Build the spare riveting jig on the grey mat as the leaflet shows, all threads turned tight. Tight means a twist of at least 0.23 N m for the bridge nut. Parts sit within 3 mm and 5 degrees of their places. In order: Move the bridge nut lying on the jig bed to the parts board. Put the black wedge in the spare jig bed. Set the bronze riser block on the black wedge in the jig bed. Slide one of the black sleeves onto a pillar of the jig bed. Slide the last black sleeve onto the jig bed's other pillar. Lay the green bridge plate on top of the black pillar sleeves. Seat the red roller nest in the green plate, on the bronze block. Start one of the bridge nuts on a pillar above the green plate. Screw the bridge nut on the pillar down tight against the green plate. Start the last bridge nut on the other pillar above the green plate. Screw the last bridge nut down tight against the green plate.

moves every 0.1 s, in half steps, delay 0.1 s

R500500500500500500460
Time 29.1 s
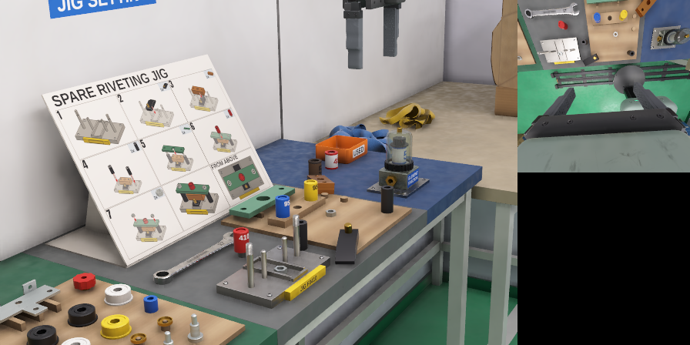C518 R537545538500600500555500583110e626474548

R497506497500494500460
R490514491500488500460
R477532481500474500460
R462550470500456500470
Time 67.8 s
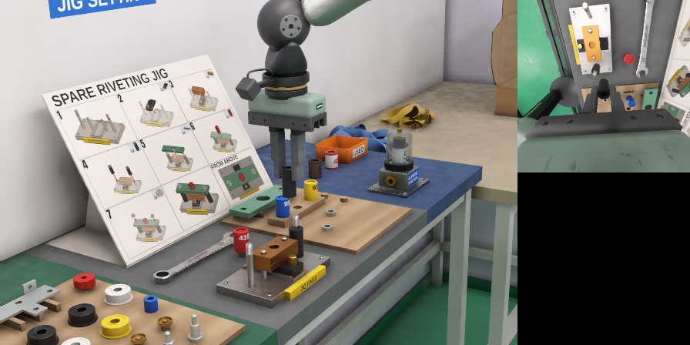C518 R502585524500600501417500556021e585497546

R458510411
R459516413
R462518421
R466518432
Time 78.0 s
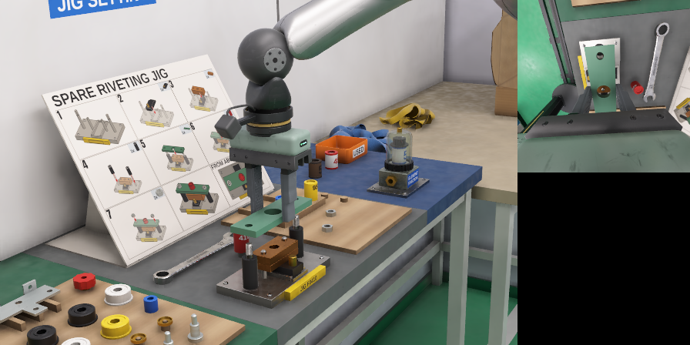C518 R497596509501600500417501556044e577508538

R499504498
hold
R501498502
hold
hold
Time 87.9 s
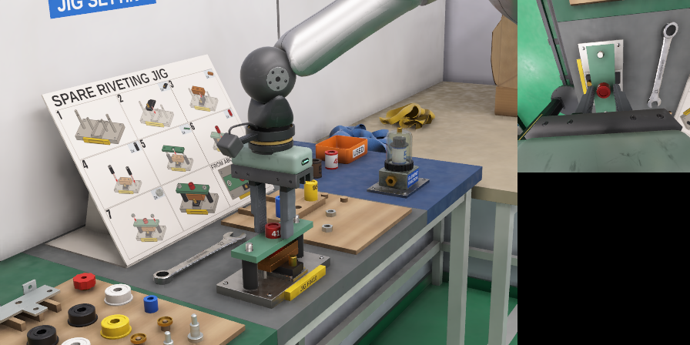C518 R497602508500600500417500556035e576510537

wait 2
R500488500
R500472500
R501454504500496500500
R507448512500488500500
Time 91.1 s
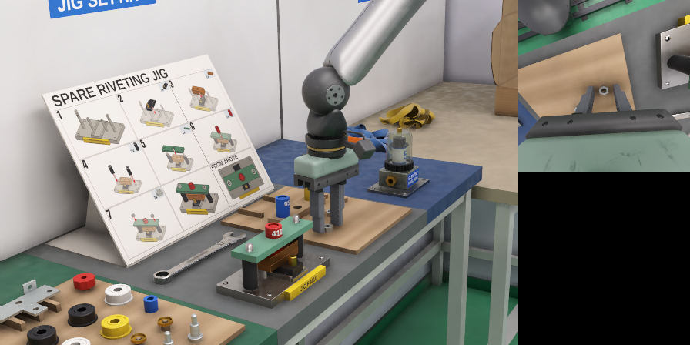C518 R520617548500600500427500431035e585499569

hold
R500500500500500500465
hold
hold
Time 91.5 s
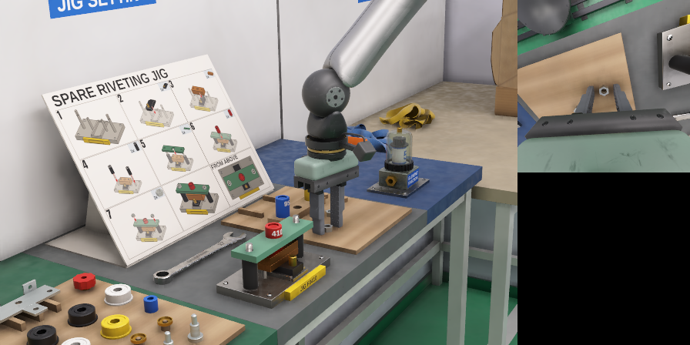C518 R520617548500600500428500431024e585499569

hold
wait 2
R499486498
R497470497500498500500
R493448488500488500500
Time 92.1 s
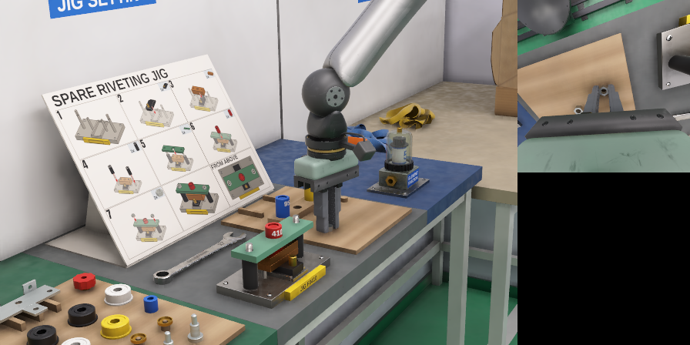C518 R520616548500600500428500431016e586499569

R487430473499474498500
R476430451500454500500
R467440434500438500500e493504481
R460454421500426500500
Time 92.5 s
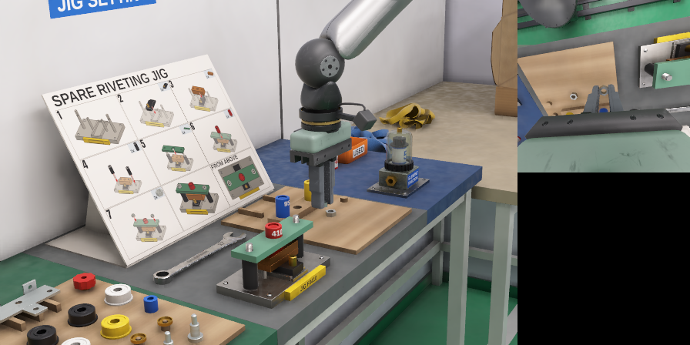C518 R516601540500600500448500414016e588496567

R458466418500422500500
R462482427500432500500
R471496443500446500500
R484510466498466501500
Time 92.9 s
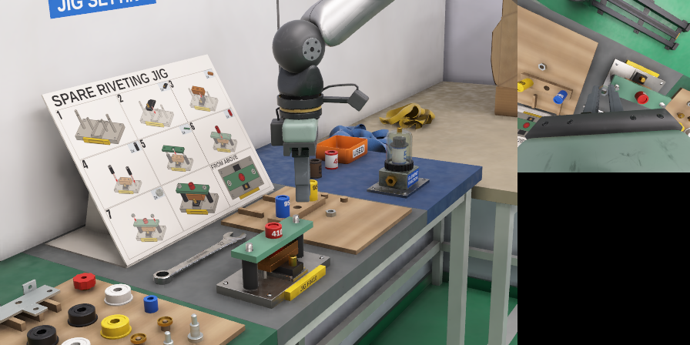C518 R508595525500600500494500400016e582501563

R493518483498486501500
R496514495
R498508501
R501504502
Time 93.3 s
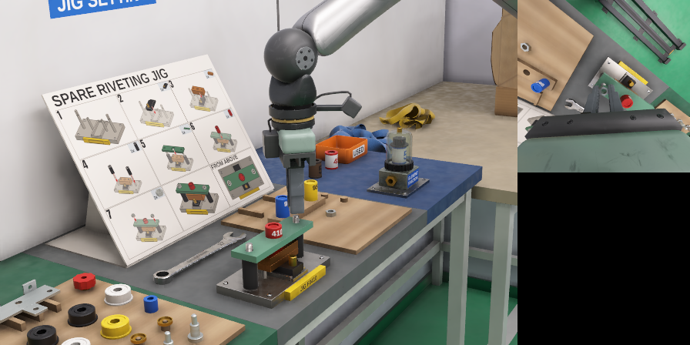C518 R505598520500600499511499401016e578505562

hold
hold
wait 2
R500502500
R500504500503498501500
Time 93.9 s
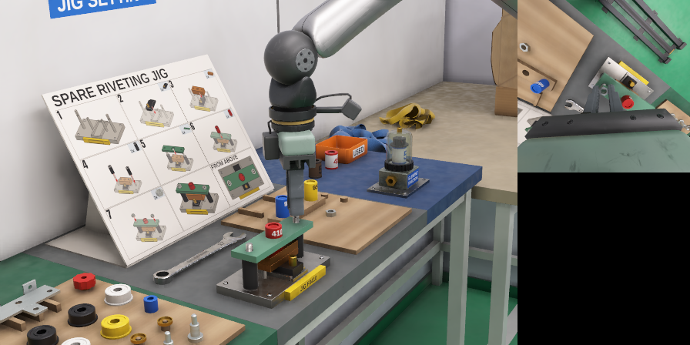C518 R505598520500600499510499401016e578505562

R500506500
R500506500
R500510500
R500512500
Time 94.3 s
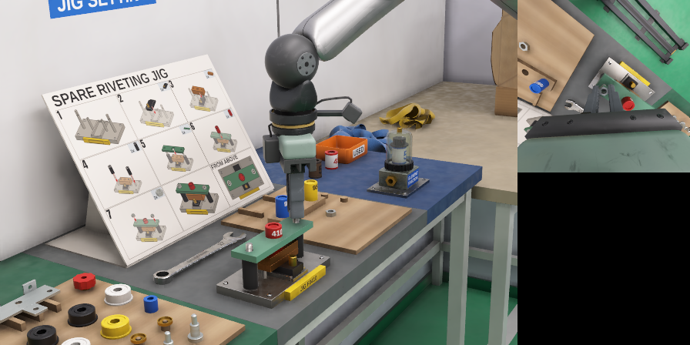C518 R505599521500600501511501401016e578505561

hold
hold
R500502500500548500500
R500502500500594500500
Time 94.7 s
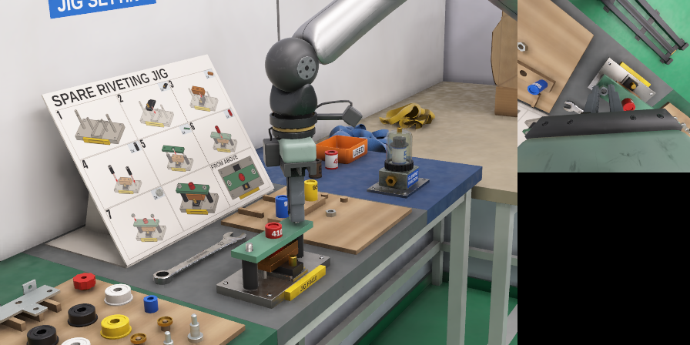C518 R506600520500600500497500400016e578505560

R500502500500608500500
R500502500501608502500
R500502500501610502500
R500502500500610500500
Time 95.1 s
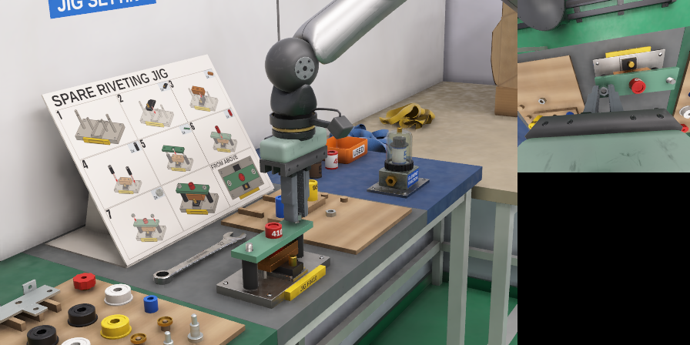C518 R506600520500600500431500427016e580503556

R500502500500610500500
R500502500500610500500
R500502500500610500500
R500502500501608502500
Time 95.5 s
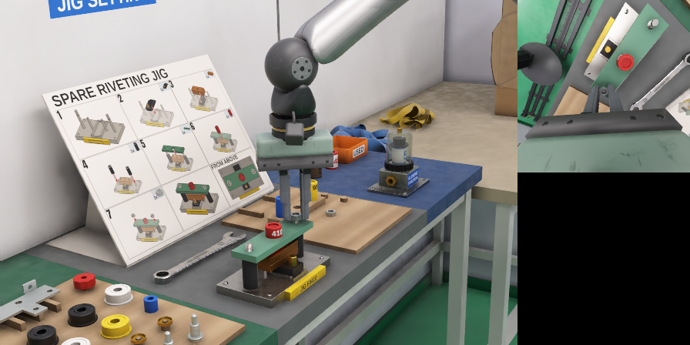C518 R505601520500600500401500513016e582501548

R500502500500610500500
R500502500500610500500e508496462
R500502500500608500500
R500502500500610500500
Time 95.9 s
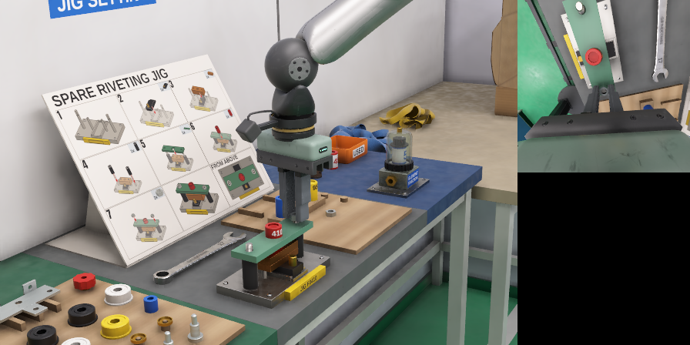C518 R505601520500600500435500576016e583500542

R500502500500610500500
R500502500500608500500
R500502500500608500500
R500502500500610500500
